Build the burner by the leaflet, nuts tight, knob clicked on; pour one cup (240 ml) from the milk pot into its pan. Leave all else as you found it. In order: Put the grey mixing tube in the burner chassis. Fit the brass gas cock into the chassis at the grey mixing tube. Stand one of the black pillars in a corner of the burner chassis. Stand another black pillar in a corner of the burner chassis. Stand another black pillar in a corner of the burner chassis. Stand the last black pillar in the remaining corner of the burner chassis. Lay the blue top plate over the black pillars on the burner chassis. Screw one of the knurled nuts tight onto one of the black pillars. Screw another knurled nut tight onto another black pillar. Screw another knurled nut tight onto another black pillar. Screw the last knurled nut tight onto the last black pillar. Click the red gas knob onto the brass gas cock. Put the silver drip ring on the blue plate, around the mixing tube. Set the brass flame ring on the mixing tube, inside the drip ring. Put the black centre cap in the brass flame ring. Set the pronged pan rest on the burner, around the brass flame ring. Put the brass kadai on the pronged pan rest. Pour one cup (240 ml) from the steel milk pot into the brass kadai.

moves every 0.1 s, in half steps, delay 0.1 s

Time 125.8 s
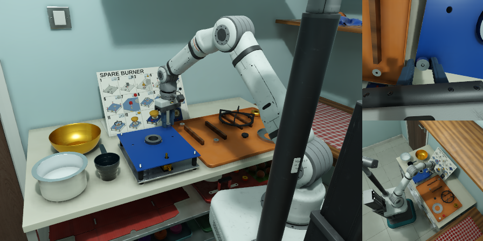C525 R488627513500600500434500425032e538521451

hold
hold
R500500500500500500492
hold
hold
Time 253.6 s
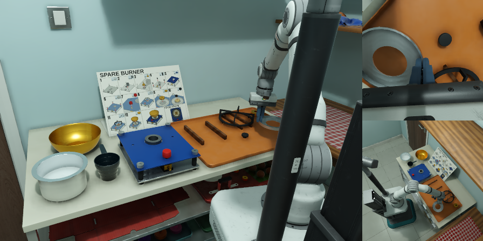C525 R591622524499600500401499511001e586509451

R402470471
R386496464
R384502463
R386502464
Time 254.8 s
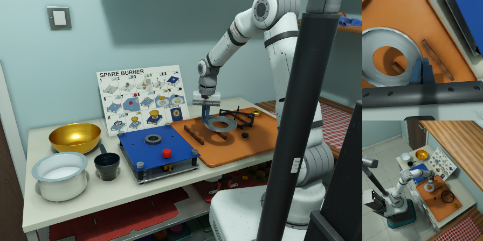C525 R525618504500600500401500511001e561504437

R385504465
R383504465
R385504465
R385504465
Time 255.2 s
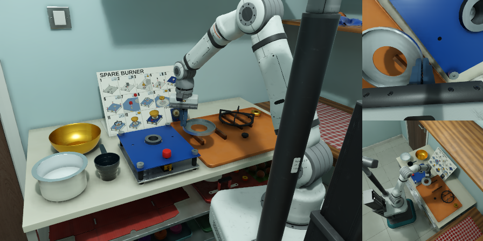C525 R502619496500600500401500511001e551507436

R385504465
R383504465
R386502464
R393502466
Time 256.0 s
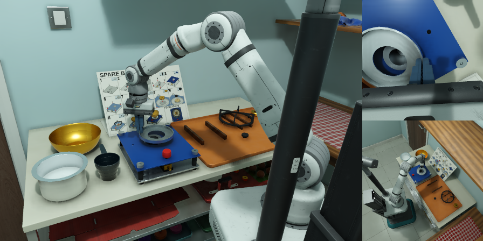C525 R460620483500600500401500511001e528518435

hold
hold
hold
hold
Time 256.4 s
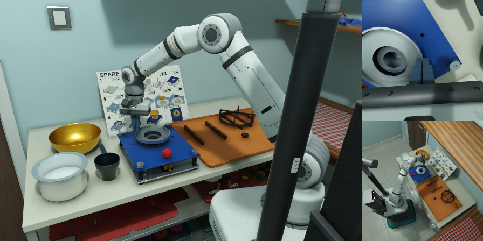C525 R458620483500600500401500511001e526519435

R502504501499500497500
R502510501
R502512501498500495500
R502512501
R502514505
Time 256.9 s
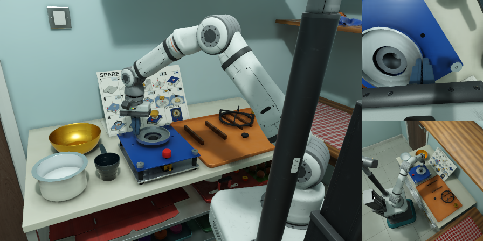C525 R458622483501600499401501511001e525520436

R502516507
R501516503
R501516498
hold
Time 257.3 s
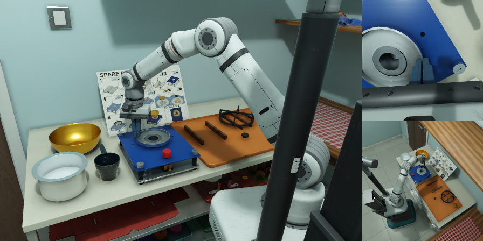C525 R458626484502600499401502511001e524522437

hold
R500504500500500500516
hold
hold
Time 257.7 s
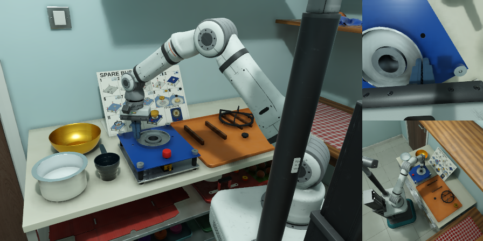C525 R458627484501600499401501511004e523522437

hold
hold
hold
R502484501
R505466504500500500540
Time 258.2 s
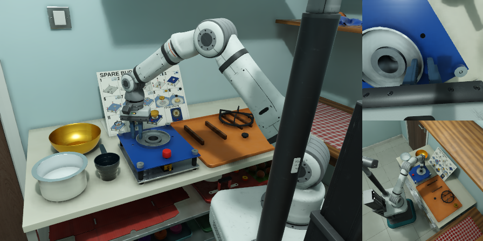C525 R458627484501600499401502511017e523523437

R524448517500502500540
R548444532500502500540
R576462548500502500540
R591486560500504500535
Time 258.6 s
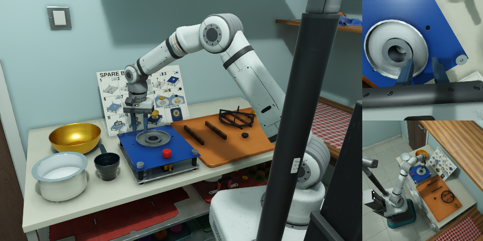C525 R463619487501600499401502512039e528519437

R600504565
R599506567500504500500
R600504565500504500500
R600504565501504498500
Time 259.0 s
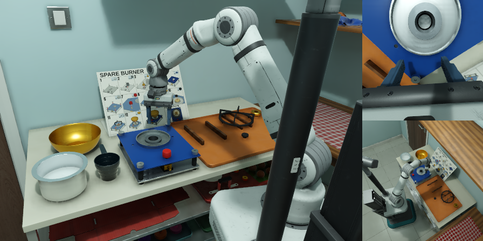C525 R482617500501600499401501514074e538515441

R599506567501504498500
R599506567500504500500
R600506565500504500500
R600506565500504500500
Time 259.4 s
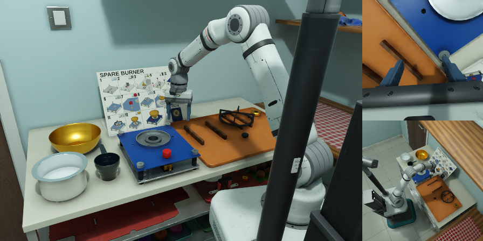C525 R502619513501600499401501517074e547514447

R600506565503504499500
R599506567502504501500
R600508565500504500500
R598508565500504500500
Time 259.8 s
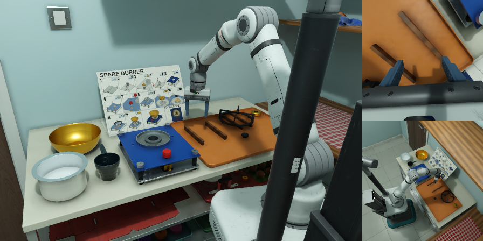C525 R523620527501600499402501520074e555515453

R597506566501504498500
R599506567501504498500
R599506567502504501500
R600508565502504501500
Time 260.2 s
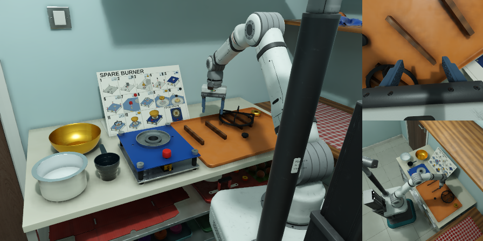C525 R543621540501600499403501522074e564519461

R600506565502504501500
R599508567501504498500
R599508567500504500500
R599508567500504500500
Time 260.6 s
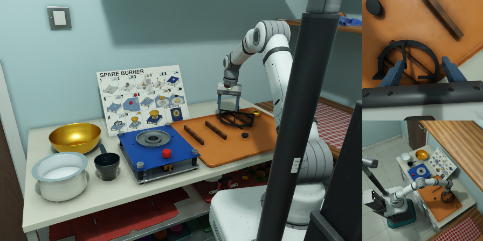C525 R563623554500600499403500525074e573526470

R600508565502504501500
R600508565503504499500
R598506565501504498500
R597506566500504500500
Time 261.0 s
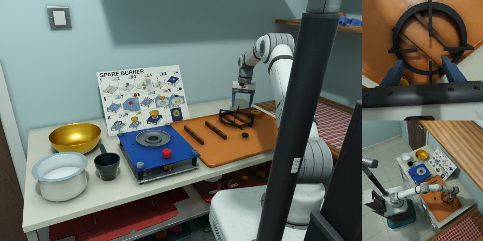C525 R583624567500600500404500528074e582537479

R594508563500504500500
R586508558502504501500
R565504544503504499500
R544502531
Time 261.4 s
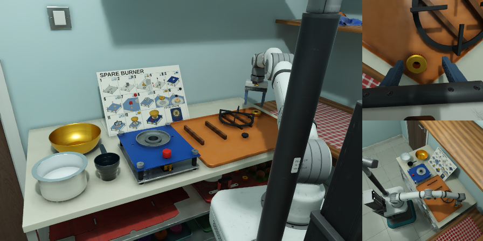C525 R602626580500600499405500531074e592556488

R522500516
R508500507
hold
hold
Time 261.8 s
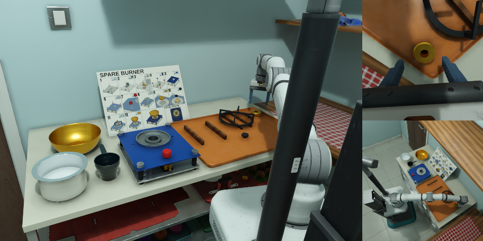C525 R608626584500600500405500531074e595567492

hold
R498512499
R496528499
R496550501
R495560502
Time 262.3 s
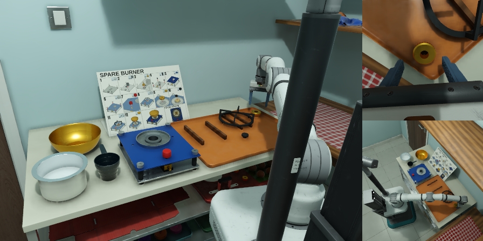C525 R608629584500600500405500531074e595567492

R496554501
R497534501
R501516498
R500506500
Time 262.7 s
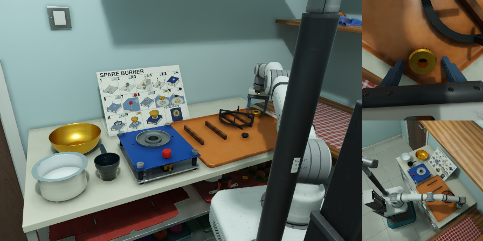C525 R607639584500600500405500531074e595570493

hold
hold
hold
R500500500500500500493
hold
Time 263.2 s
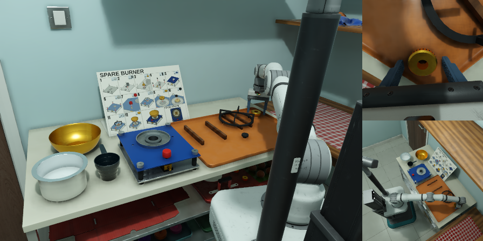C525 R607640584500600500405500531074e595570493

hold
R500498500500500500493
hold
R501500498500500500493
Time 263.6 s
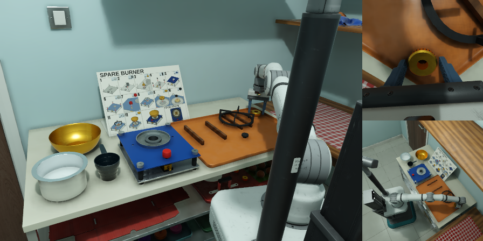C525 R607640584500600500405500531061e595570493

R501500498
R501500498500500500493
hold
hold
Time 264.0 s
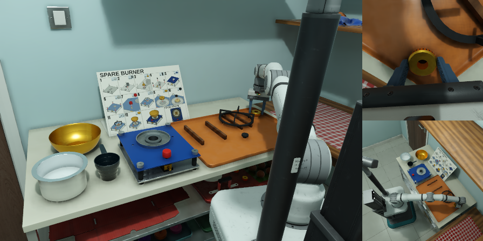C525 R607640584500600500405500531055e595570492

hold
R500500500
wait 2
R500484500
R500464500
R500428500
R499402497
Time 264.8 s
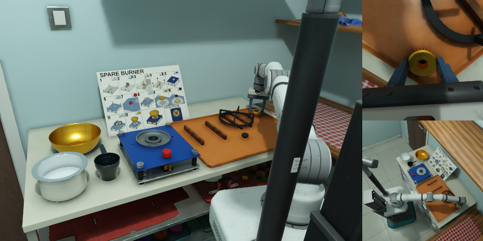C525 R607637584500600500405500531055e595569492

R486388491500498500500
R471396481500496500500
R449430465500492500500
R433466451500490500500
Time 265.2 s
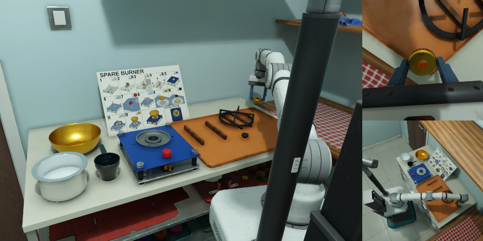C525 R604617583500600500405500530055e593561490

R418492439499488502500
R407496433499486502500
R404498430500484500500
R402500429500484500500
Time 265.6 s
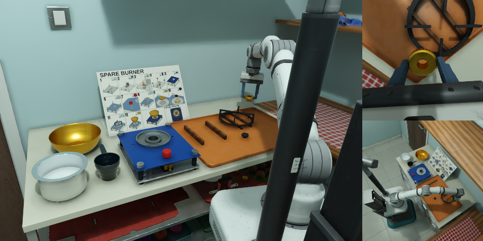C525 R589614572500600500403500522055e585538480

R400502430498484499500
R401502431498486499500
R401500431500486500500
R402500429499484502500
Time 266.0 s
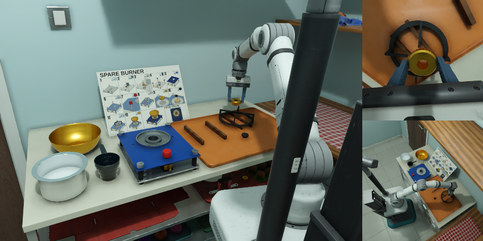C525 R569615557501600500401501511055e575526470

R402500429499484502500
R401500431500484500500
R401500431500486500500
R400500430500484500500
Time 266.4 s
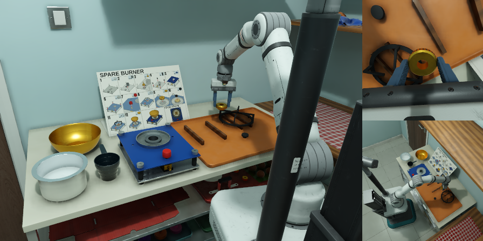C525 R549615543500600500400500501055e567518460

R402502429497484501500
R402502429499484502500
R401502431500486500500
R401500431500486500500
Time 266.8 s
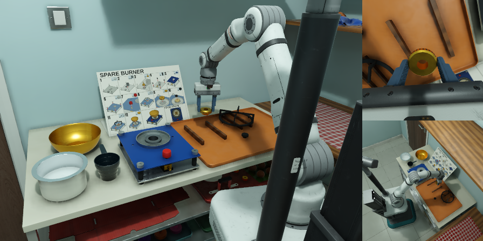C525 R529616529500600500401500490055e559514453

R401500431498484499500
R401502431499484502500
R401502431499484502500
R401502431500486500500
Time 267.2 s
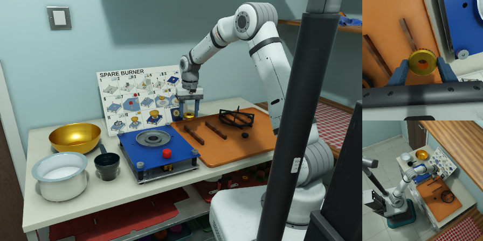C525 R508617515500600500402500479055e550512446

R401500431500486500500
R401502431500484500500
R406502435499484502500
R415502440499486502500
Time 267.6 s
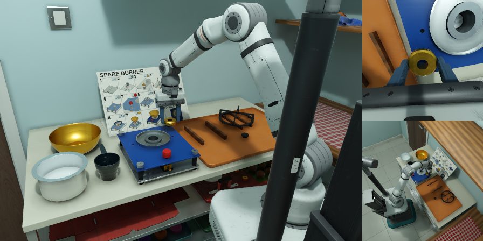C525 R488618501501600500405501469055e542513441

R429500449499490502500
R444498461500492500500
R464498475500494500500
R485500488
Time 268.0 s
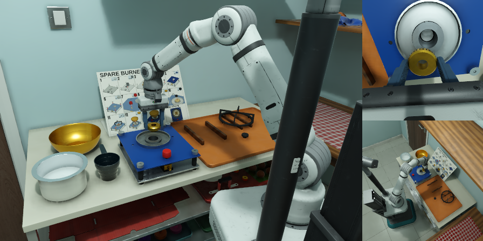C525 R473618490500600500408500461055e534514437

hold
hold
R500496500
R501498496
R508502484
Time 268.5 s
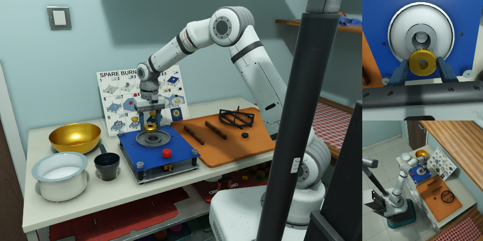C525 R471618489500600500408500460055e533515436

R513508469
R519510458
R519510460
R511512476
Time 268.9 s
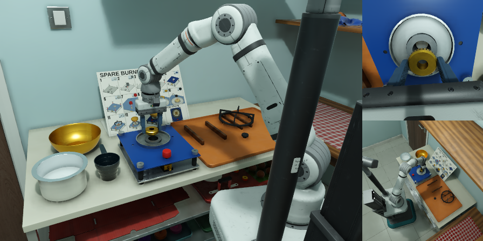C525 R473620484500600500408500460055e535513434

R502514494
R499518504
R499518502
R501512498
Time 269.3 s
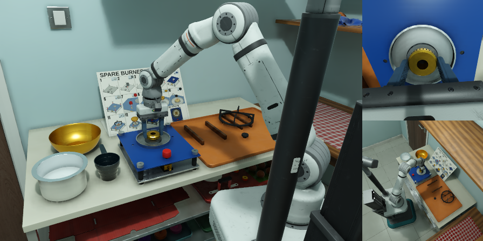C525 R474623481500600500408500460055e535513433

R501504498
hold
hold
R501502498500500500515
hold
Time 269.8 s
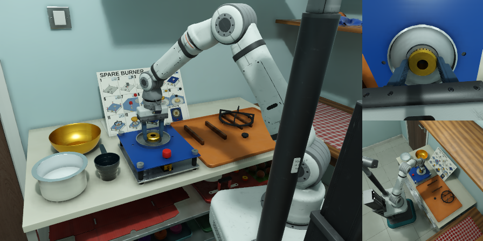C525 R474625481500600500408500460055e534513433

hold
hold
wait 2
R504484501
R509468503500500500493
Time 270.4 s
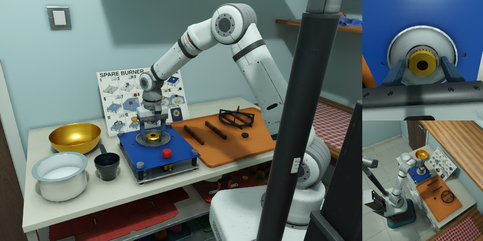C525 R475625481500600500408500460070e534513433

R535456515
R565460525
R594476535
R607494538500500500493
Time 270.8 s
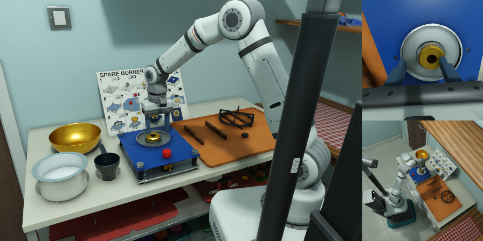C525 R481618484500600500408500460063e540509432

R613504540
R612506542500500500493
R612508542
R612510542
